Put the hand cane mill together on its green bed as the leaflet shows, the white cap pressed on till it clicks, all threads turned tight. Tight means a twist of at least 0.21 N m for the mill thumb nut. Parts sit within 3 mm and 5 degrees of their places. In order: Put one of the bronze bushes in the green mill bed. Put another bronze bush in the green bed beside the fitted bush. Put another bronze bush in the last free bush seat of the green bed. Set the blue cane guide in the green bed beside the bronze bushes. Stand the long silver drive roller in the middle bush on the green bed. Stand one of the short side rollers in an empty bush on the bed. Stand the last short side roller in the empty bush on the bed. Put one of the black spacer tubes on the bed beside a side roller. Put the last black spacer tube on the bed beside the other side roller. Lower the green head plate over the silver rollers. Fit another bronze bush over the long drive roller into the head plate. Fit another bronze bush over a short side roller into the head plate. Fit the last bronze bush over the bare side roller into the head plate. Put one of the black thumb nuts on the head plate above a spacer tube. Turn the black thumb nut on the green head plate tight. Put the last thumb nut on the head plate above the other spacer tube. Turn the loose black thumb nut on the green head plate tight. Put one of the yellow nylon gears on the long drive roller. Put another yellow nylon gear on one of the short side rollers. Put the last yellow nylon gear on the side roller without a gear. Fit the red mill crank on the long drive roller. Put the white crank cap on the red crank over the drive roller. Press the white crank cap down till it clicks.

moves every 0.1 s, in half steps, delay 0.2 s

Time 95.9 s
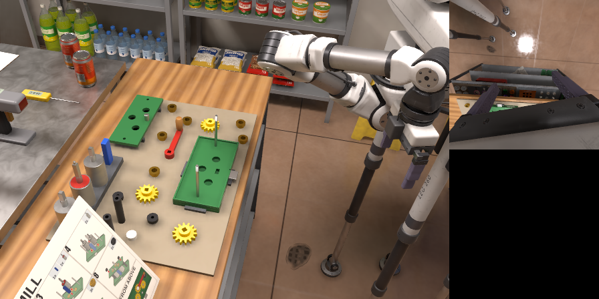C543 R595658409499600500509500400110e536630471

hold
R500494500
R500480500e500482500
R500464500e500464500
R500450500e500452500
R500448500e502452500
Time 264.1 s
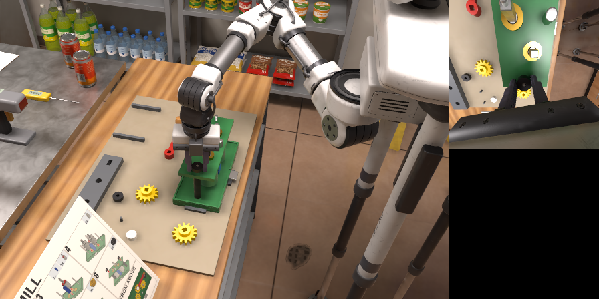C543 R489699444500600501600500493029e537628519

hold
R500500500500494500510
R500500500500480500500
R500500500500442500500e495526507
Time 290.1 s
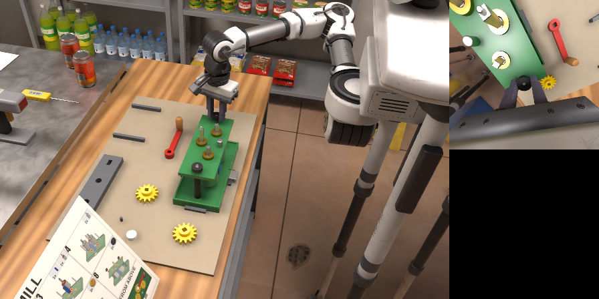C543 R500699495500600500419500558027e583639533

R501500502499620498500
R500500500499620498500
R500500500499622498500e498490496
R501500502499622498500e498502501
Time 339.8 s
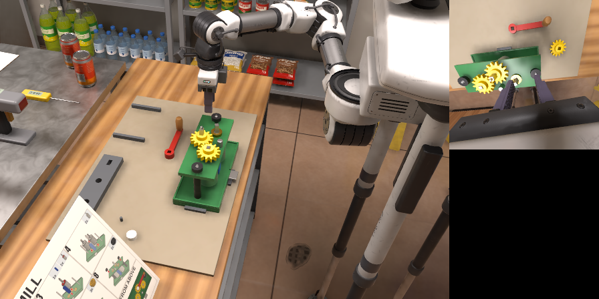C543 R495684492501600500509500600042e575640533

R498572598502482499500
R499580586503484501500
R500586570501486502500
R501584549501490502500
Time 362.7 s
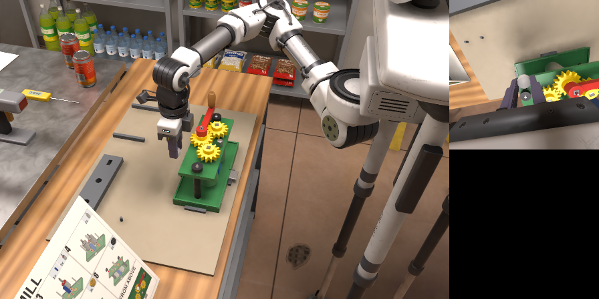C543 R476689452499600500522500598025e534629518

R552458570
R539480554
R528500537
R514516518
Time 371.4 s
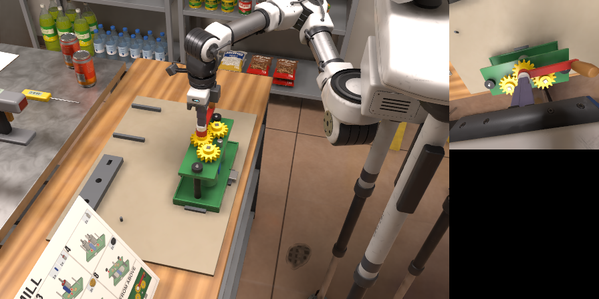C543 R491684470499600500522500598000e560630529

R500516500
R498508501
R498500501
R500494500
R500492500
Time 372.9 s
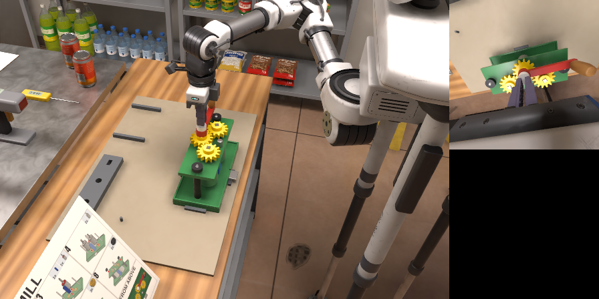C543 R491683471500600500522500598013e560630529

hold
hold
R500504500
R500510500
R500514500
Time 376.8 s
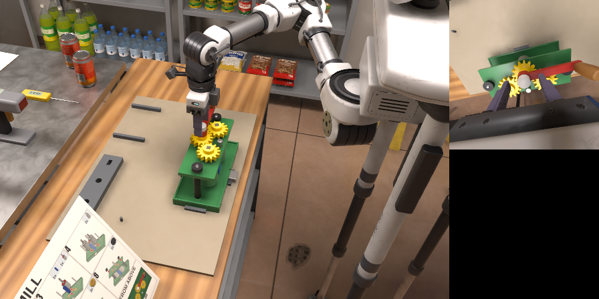C543 R491686470500600500522500598060e560631529

R500492500
R500476500
R497458499
R489442501
R479428504
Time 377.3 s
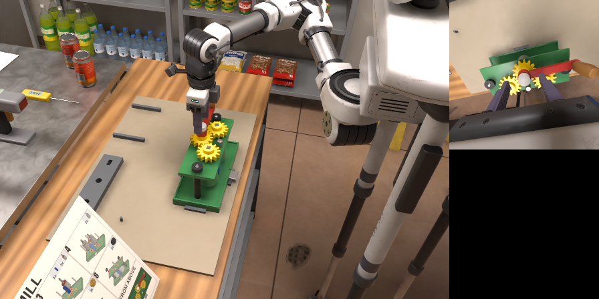C543 R491683470500600500522500598060e560630529

R468414507
R464410509
R464420509
R471440506
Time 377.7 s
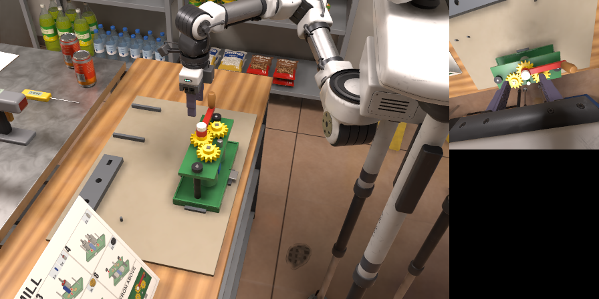C543 R486668471500600500522500598060e558624526

R479460504
R488478504
R495492503
hold
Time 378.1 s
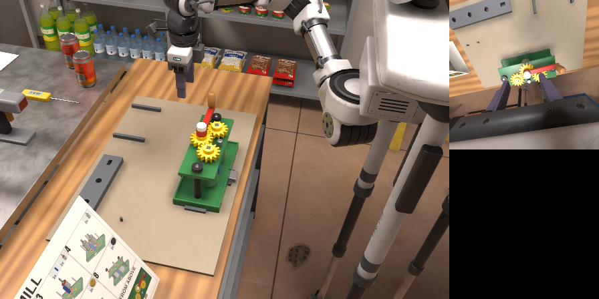C543 R481657472500600500522500598060e554619522

hold
R500500500
hold
hold
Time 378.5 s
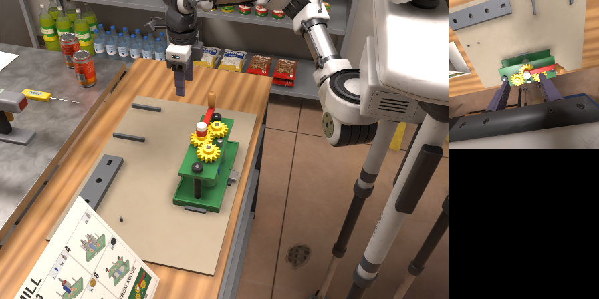C543 R480656473500600500522500598060e553618522

hold
hold
hold
hold
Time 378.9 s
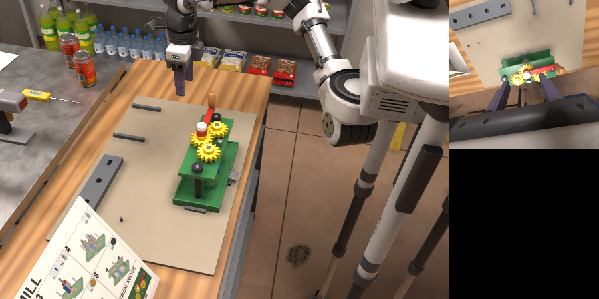C543 R480656473500600500522500598060e553618522

done
